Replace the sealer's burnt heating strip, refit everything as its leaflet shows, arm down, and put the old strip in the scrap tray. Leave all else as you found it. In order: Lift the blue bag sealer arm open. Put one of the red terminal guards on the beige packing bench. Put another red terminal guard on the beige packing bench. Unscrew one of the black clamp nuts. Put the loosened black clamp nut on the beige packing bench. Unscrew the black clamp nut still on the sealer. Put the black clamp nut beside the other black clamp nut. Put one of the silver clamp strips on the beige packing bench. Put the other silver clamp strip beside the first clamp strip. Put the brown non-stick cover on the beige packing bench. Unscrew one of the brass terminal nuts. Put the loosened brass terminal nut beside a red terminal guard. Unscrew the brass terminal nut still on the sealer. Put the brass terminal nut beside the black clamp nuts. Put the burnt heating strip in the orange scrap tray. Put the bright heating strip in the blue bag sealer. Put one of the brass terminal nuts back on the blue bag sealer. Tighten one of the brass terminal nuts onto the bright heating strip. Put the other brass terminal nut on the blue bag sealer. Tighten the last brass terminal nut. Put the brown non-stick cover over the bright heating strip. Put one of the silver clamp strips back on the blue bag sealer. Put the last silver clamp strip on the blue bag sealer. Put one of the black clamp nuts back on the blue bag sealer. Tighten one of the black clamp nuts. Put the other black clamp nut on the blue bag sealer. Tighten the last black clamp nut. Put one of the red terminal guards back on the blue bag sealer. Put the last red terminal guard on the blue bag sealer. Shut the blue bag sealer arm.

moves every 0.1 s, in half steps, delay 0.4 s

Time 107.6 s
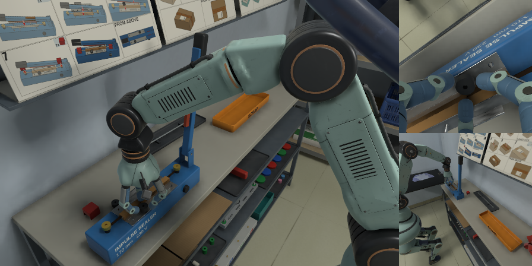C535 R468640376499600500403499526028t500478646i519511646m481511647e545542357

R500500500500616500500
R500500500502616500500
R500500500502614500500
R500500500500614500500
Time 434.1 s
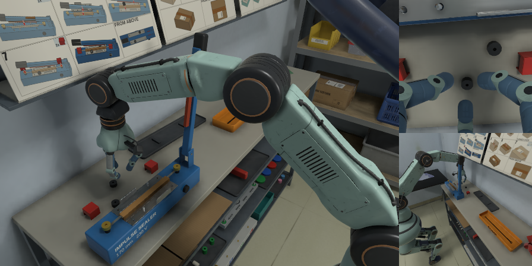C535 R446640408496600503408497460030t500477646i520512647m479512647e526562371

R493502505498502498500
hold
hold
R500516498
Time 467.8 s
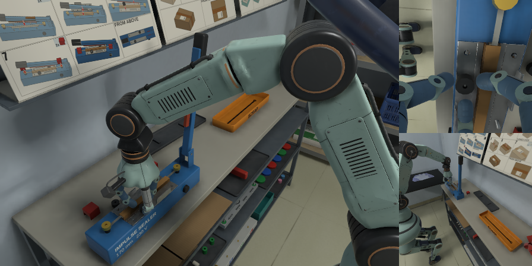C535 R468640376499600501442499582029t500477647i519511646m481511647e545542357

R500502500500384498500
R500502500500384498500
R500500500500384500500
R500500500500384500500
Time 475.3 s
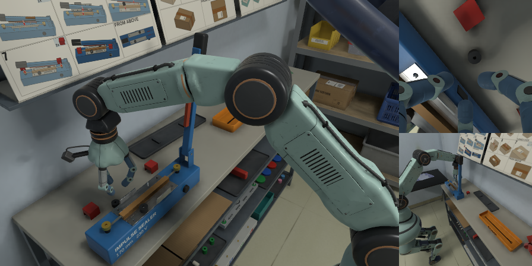C535 R446641393501600500513500599031t500476647i520512647m480511646e526559366

hold
hold
R500516500
R500532500
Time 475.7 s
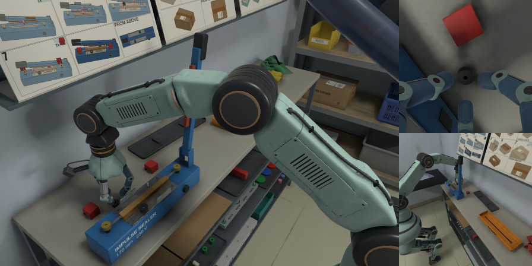C535 R444652394500600500505500600031t500476647i520512647m480511646e522564367

R498534500
R500528500
R500516500
R500506500
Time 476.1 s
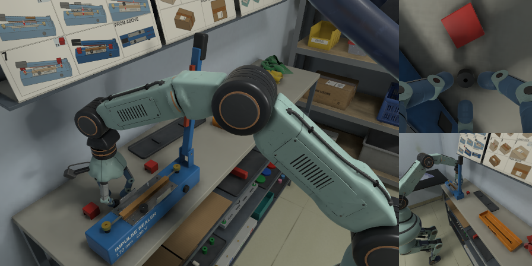C535 R444654394499600500505500600031t500476647i520512647m480511646e522564367

hold
hold
Rt500506499i495497499m504498500
hold
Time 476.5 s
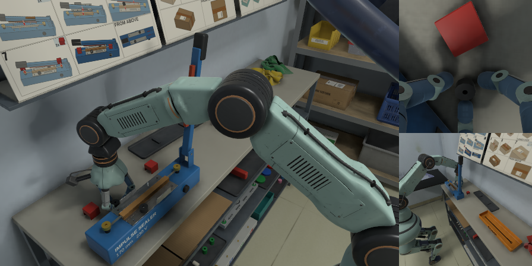C535 R444659394499600500505500600031t500476647i520512647m480511646e521566368

Rt500505500i495497500m504498500
Rt500504500i496497500m504498500
Rt500504500i496497500m504498500
Rt500501500i499499500m501499500
Rt500503498i495497497m505497497
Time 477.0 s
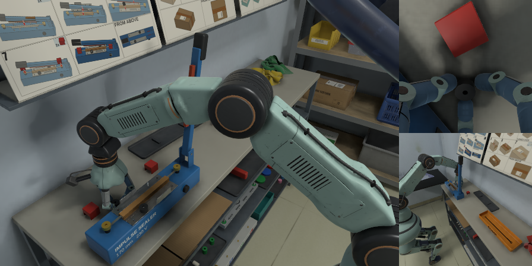C535 R444659394499600500505500600023t500481646i517510646m483510647e521566368

Rt500506497i491494495m509495495
R500498500t500509496i488493494m511493494
R500490500i490494494m510494495
R500482500
R500476500
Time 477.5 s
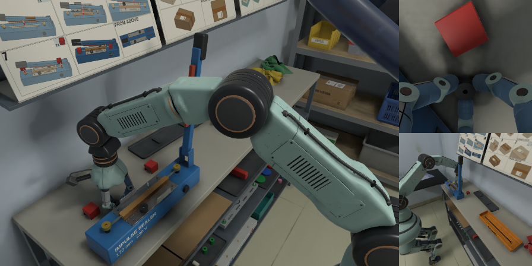C535 R444659394499600500505500600019t500483647i515509647m485509647e521566368

R500476500i491494495
R500484500
hold
hold
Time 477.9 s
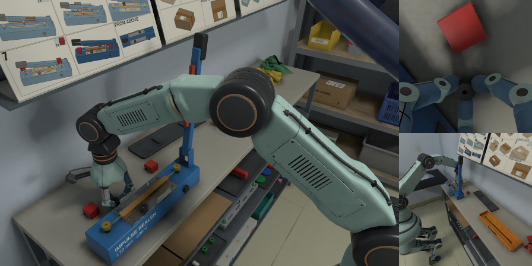C535 R444656394499600500505500600017t500483646i514508646m485509646e521565368

hold
R502474500500496500500
R504448500500486500500
R516432502500458500500
R526430505500428500500
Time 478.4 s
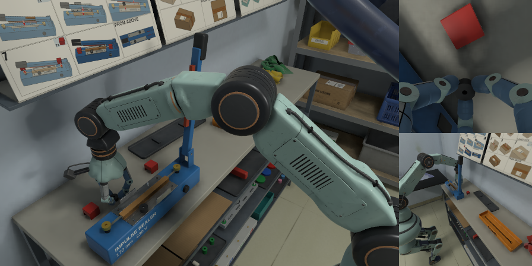C535 R444654394499600500505500600017t500483646i514508646m485509646e522564367

R533446508500408500500
R537468508500398498500
R540484506500392498500
R538492506500392500500
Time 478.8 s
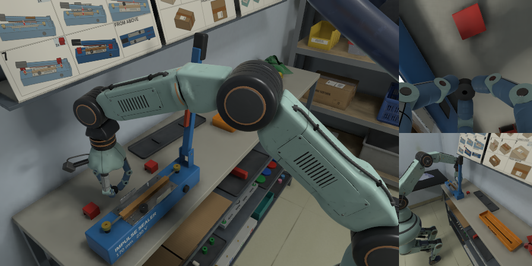C535 R445644395499600500489499599017t500483646i514508646m485509646e525560367

R538494506500392500500
R539494508500392498500
R539498508500390498500
R538504506500394500500
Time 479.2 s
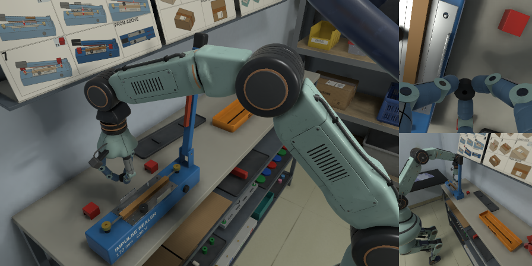C535 R453636396499600501425499566017t500483646i514508646m485509646e532553366

R532516503500412500500
R524524505500434498500i492494496m509494495
R512516503500464498500
R502506500500488500500
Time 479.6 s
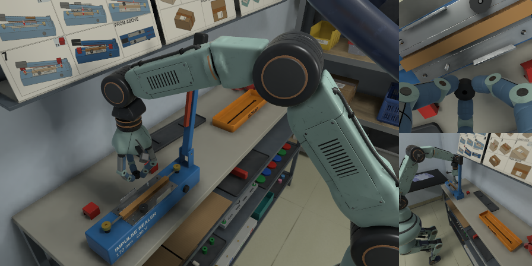C535 R462635398499600500401499490017t500483646i514508646m485509646e539548365

hold
hold
R500506500
R502512500500502500500
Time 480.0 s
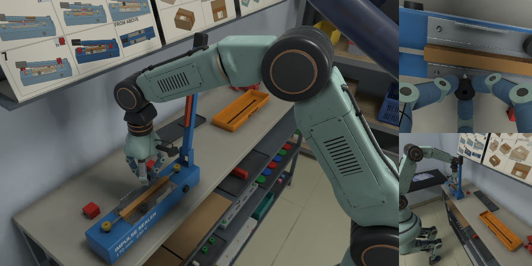C535 R467639398499600500418499443017t500483646i514508646m485508646e541546365

R502512498500512500500
R500512498500524500500
R500512500500542500500
R500512500500552500500
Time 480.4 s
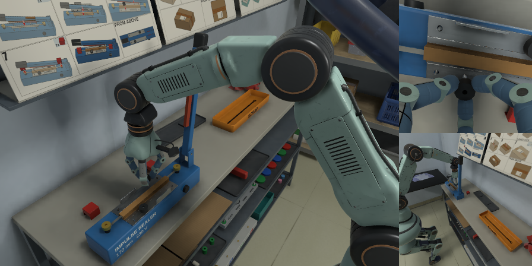C535 R467639398499600500418499442017t500483646i514508646m485508646e541546365

R500508500500538500500
hold
hold
hold
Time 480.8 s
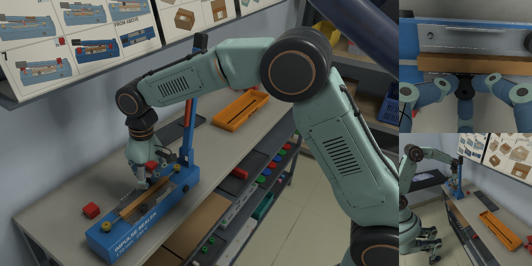C535 R467642398499600500409499458017t500483646i514508646m485508646e541547366

R500498500t500504498i496497498m504496498
R500492500t500499500i499500500m501500500
R498490500t500498500i502501500m498501500
R500486500500492500500t500496500i503502500m497502500
R500490500500458500500
